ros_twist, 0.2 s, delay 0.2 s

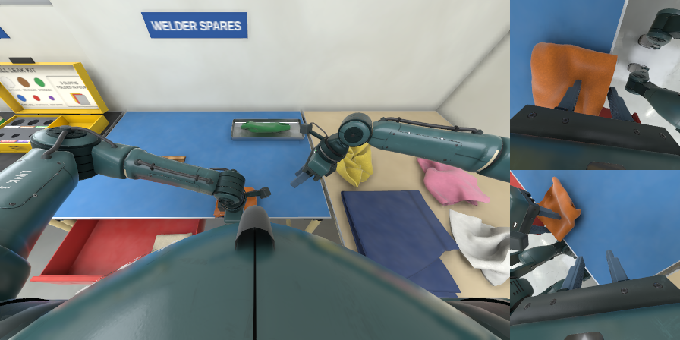R 410 -131 910, 1 43 -90, 86 -46 -21, 40. L 339 55 811, 14 0 -99, -99 0 -14, 49. Base. Head 0 52. Camera 105 0 1336, 62 0 -78, 0 -100 0

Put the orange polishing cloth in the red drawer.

right_twist: {linear: {x: 0.000, y: 0.000, z: 0.000}, angular: {x: 0.00, y: 0.00, z: 0.00}}
right_gripper: {position: 0.040}
left_twist: {linear: {x: 0.013, y: 0.000, z: 0.003}, angular: {x: 0.00, y: 0.10, z: 0.01}}
left_gripper: {position: 0.038}
cmd_vel: {linear: {x: 0.000, y: 0.000}, angular: {z: 0.00}}
head: {pan: 0.00, tilt: 0.00}
